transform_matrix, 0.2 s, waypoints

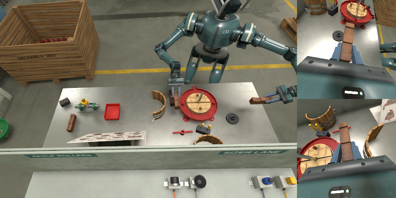R 662 -120 166, 75 34 -57, 41 -91 0, 30. L 480 441 181, 34 -75 -57, -91 -41 0, 30. Base. Camera 1313 4 1116, -49 -26 -84, -40 91 -5
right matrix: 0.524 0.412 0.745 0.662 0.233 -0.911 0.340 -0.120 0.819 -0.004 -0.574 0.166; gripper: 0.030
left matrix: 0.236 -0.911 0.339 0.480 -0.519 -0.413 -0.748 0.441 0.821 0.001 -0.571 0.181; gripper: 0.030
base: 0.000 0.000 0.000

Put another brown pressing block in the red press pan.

right matrix: 0.523 0.412 0.746 0.662 0.232 -0.911 0.341 -0.120 0.820 -0.005 -0.572 0.166; gripper: 0.000
left matrix: 0.236 -0.911 0.339 0.480 -0.519 -0.413 -0.749 0.440 0.822 0.001 -0.570 0.182; gripper: 0.000
base: -0.012 0.017 0.000
